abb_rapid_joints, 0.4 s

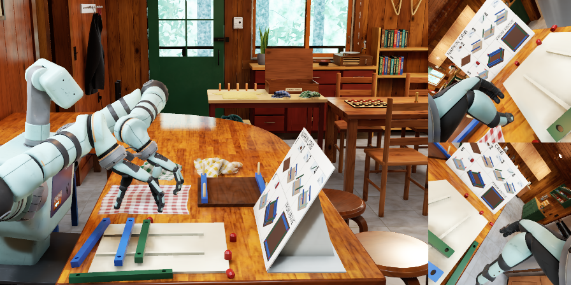R joints 76 102 -30 139 128 -104 96, 384 -267 1180, -1 -2 -100, 100 -1 -1, 81, tips 13 -10 103, 18 89 104, 3 90 105. L joints 119 50 -82 130 111 -107 144, 413 39 1110, 1 1 -100, -100 -6 -1, 32, tips 13 -17 105, 18 -62 105, 3 -62 106. Torso joints 262. Base. Camera 591 -1436 1626, -3 97 -24, 100 3 0
T_ROB_R: MoveAbsJ [76.3,101.9,-29.8,138.8,127.9,-103.7,95.6], vmax, fine, tool0;
T_ROB_R: g_MoveTo 80.6;
T_ROB_R: Set_thumb [12.6,-10.3,103.3];
T_ROB_R: Set_index [17.8,89.0,104.3];
T_ROB_R: Set_middle [3.4,89.6,105.3];
T_ROB_L: MoveAbsJ [119.4,50.0,-82.3,130.1,111.4,-106.8,144.4], vmax, fine, tool0;
T_ROB_L: g_MoveTo 32.5;
T_ROB_L: Set_thumb [12.7,-16.7,104.8];
T_ROB_L: Set_index [18.0,-62.0,105.2];
T_ROB_L: Set_middle [3.5,-61.6,105.6];
Set_torso [261.6];
Set_base [0.0,0.0,0.0];

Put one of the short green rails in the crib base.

T_ROB_R: MoveAbsJ [76.4,101.9,-29.8,138.8,127.9,-103.6,95.6], vmax, fine, tool0;
T_ROB_L: MoveAbsJ [126.2,34.3,-84.3,122.3,114.8,-106.2,152.8], vmax, fine, tool0;
T_ROB_L: g_MoveTo 33.0;
T_ROB_L: Set_thumb [12.7,-16.8,104.8];
T_ROB_L: Set_index [18.0,-62.1,105.1];
